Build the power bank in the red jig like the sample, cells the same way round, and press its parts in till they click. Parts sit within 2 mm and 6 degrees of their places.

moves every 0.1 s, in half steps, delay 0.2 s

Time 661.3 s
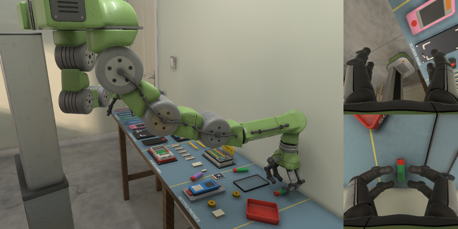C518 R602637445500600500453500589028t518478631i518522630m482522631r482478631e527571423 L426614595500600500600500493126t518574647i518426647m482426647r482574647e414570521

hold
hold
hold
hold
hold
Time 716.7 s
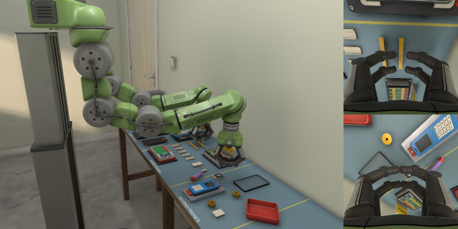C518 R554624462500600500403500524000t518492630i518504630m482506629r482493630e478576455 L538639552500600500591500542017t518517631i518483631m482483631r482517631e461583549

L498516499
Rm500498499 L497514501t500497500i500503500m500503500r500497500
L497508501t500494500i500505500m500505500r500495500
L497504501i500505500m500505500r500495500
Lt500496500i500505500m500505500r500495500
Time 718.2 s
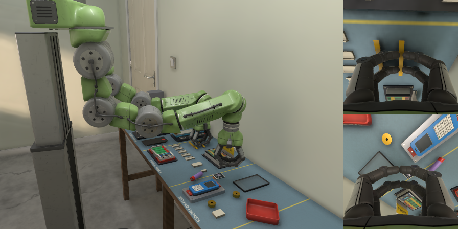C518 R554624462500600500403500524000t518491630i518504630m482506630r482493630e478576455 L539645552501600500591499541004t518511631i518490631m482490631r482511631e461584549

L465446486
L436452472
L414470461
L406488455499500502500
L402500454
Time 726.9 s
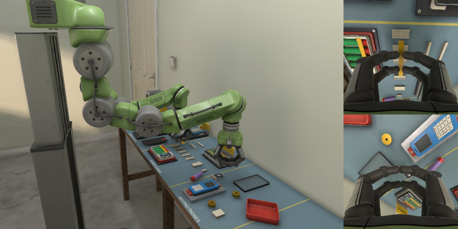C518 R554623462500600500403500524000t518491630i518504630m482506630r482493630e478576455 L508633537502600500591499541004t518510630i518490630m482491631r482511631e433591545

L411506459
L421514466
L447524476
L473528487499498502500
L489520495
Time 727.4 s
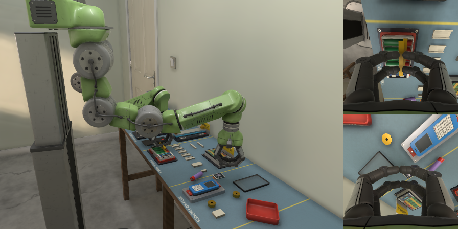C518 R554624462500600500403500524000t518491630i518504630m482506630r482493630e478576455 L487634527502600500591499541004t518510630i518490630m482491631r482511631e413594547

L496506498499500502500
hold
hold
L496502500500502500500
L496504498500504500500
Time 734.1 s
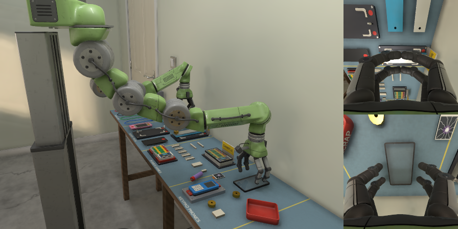C518 R579635463500600500458500591077t518453647i518546647m482546647r482454647e501569456 L518614595500600500592500540000t518507630i518494630m482494630r482507630e451572565

hold
hold
hold
R498512499
R501524498500502500500
R499526497
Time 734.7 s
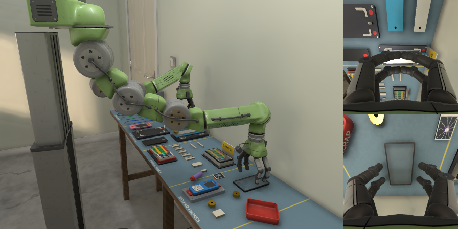C518 R579635463500600500458500591077t518453647i518546647m482546647r482454647e501569456 L518614595500600500592500540000t518507630i518494630m482494630r482507630e450572564

R498520499
R496516498
R498512499
R496508500
R498502499 Lr500499499
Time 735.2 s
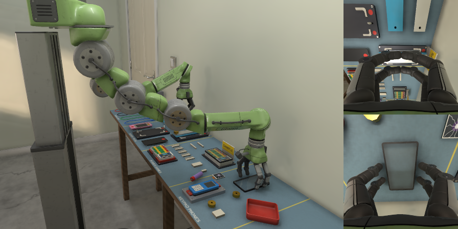C518 R579641463500600500459500591077t518453647i518546647m482546647r482454647e502570456 L518614595500600500592500540000t518507630i518494630m482494630r482507630e450572564

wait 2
Lr500498499
R496498500t500506500i500495500m500494500r500505500
Rt500511500i500489500m500489500r500511500 Li500502499
Rt500512500i500488500m500488500r500512500
Rt500501500i500499500m500499500r500501500
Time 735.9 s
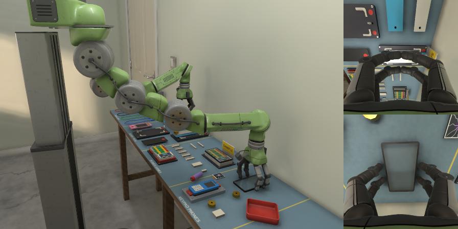C518 R579642463500600500459500591074t518455647i518545647m482545647r482455647e502570456 L518614595500600500592500540000t518507630i518494630m482494630r482508630e450572565

Rt500503499i500493499m500493499r500506499
Rt500504499i500492499m500492499r500507499
Rt500505499
R496500498
R496498498
Rt500508500i500490499m500489499r500511499
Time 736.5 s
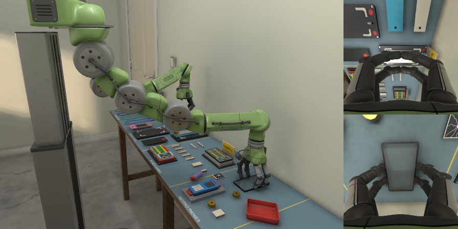C518 R579642463500600500459500591063t518460646i518539646m482539646r482460646e502570456 L518614595500600500592500540000t518507630i518494630m482494630r482508630e451572564

R498500499t500508500i500489499m500489499r500512499 Lr500497499
Rt500507499i500488498m500488498r500513498
R496498498t500507499i500487498m500486498r500515498
Rt500508498i500485497m500485497r500516497 Lt500498500
R498496499t500509498i500484497m500484497r500518497
Rt500510498i500483497m500483497 Lt500498499
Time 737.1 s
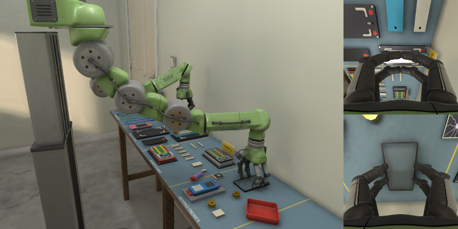C518 R579641463500600500459500591053t518466646i518536646m482536646r482463646e502570456 L518614595500600500592500540000t518507630i518494630m482494630r482507630e451572565

hold
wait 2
R496472498
R490448503500496500500
R469440518500486500500
R445446534499476502500 Lt500499499
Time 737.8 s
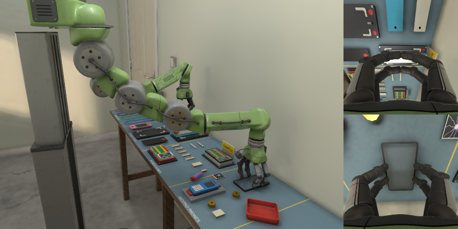C518 R579641463500600500459500591053t518466646i518535647m482535647r482463647e502570456 L518614595500600500592500540000t518507630i518494630m482494630r482507630e450572564

R428466544499468502500
R421486550500462500500
R418500553499460502500 Lr500498499
R419500551499460502500
R419500551499460502500
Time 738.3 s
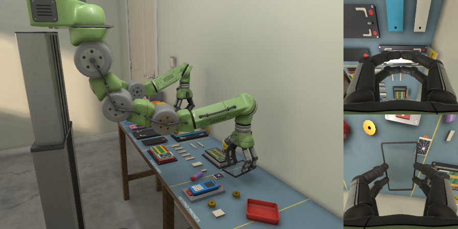C518 R568628470501600500442500582053t518466646i518535647m482535647r482463647e489576459 L518614595500600500592500540000t518507630i518494630m482494630r482507630e450572565

R419500551499462502500
R419502551501462503500
R420502549501460503500
R420500549499460502500
R420500549499462502500
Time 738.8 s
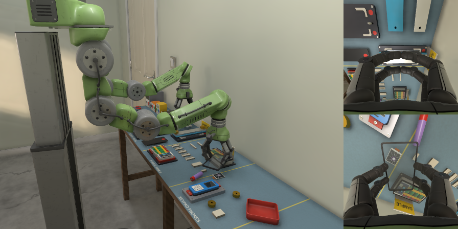C518 R545628485501600500416501553053t518466646i518535647m482535647r482463647e472582462 L518614595500600500592500540000t518507630i518494630m482494630r482507630e451572565

R419500551501462503500
R421500550502460501500
R421500550500462500500
R420500549499462502500
R420500549501462503500
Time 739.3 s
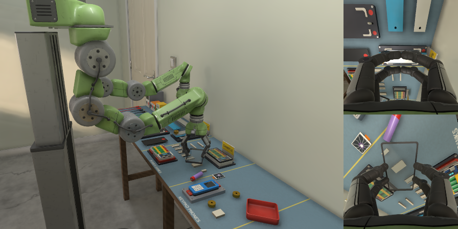C518 R524628499501600500402501520053t518466646i518535647m482535647r482463647e458584463 L518614595500600500592500540000t518507630i518494630m482494630r482507630e451572565

R421500550501462503500
R421500550502462501500
R421500550502462501500
R422502548501462503500
R428504544499464502500
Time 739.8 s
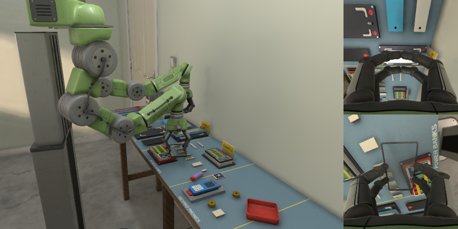C518 R503628512501600500401501485053t518466646i518535647m482535647r482463647e448585462 L518614595500600500592500540000t518507630i518494630m482494630r482507630e451572565

R446516532500474500500
R466524519502486501500
R484518507502494501500
R496506500502498501500
hold
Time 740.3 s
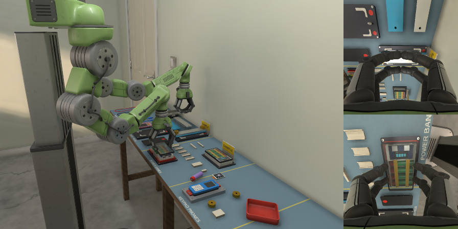C518 R487632523501600499409500459053t518466646i518535647m482535647r482463647e444586461 L518614595500600500592500540000t518507630i518494630m482494630r482507630e451572565

hold
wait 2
R499500497
R500500496
hold
hold
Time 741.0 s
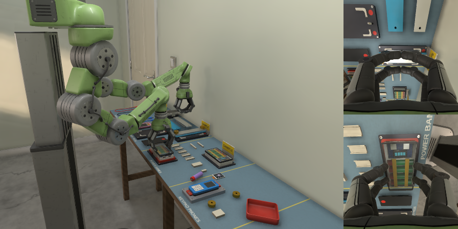C518 R487633523500600500409500458053t518466646i518535647m482535647r482463647e443587461 L518614595500600500592500540000t518507630i518494630m482494630r482507630e451572565

hold
R498500499
R498504499
R498506499500498500500
R498508499
R498512499
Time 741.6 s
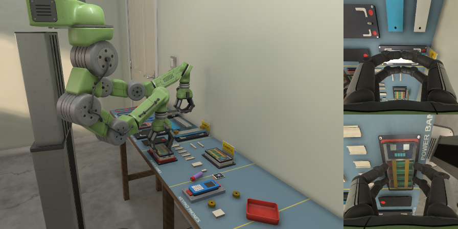C518 R487633523500600500409500458053t518466646i518535647m482535647r482463647e443587461 L518614595500600500592500540000t518507630i518494630m482494630r482507630e451572565

R496514498
R497520497
R499522497 L500500500
R499522497
hold
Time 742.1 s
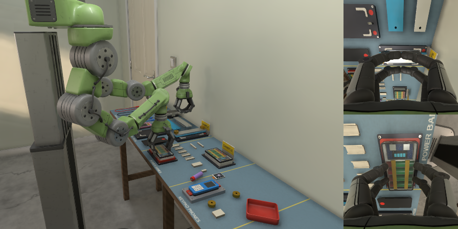C518 R487635523500600501409500458053t518466646i518536646m482535647r482463647e443588461 L518613595500600500592500540000t518507630i518494630m482494630r482507630e451572565

hold
R497510497t500508498i500485497m500485497r500516497
R497500497t500501499i500494499m500494499r500507499
R499496497t500493500i500505500m500505500r500497500
R499492497t500490500i500508500m500509500r500493500
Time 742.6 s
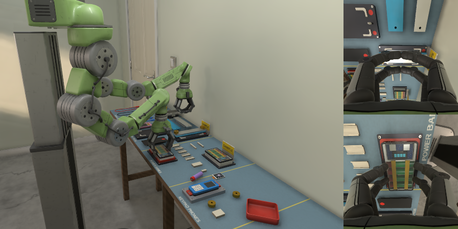C518 R487635523500600500409500458053t518466646i518536646m482535646r482463646e443588461 L518614595500600500592500540000t518507630i518494630m482494630r482507630e451572565

R496478498t500491501i500510500m500510500r500492500
R494460498i500505500m500505500
R497442497r500498500 Lr500499499
R500432500 Lm500501499
R500426500
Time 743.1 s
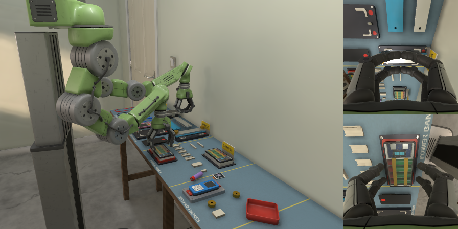C518 R486629523500600500409500458072t518456647i518544646m482544646r482456646e443586461 L518614595500600500592500540000t518507630i518494630m482494630r482507630e451572565

R500426500 Lr500498499
R499438497 Lm500502499
R497456497
R499478497
hold
